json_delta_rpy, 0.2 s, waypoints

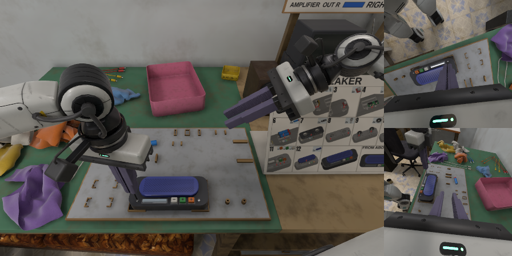R 440 -232 213, 31 71 -63, 93 -37 4, 26. L 391 37 122, 0 0 -100, 50 87 0, 2. Base. Head -19 45. Camera 147 -27 524, 67 -23 -71, -33 -94 0

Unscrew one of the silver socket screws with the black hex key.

{"right": {"position": {"x": 0.0, "y": 0.1, "z": 0.0}}, "left": {"position": {"x": 0.0, "y": 0.0, "z": -0.5}, "rotation": {"roll": -0.1, "pitch": 0.0, "yaw": -27.0}, "grip": 0.00}}
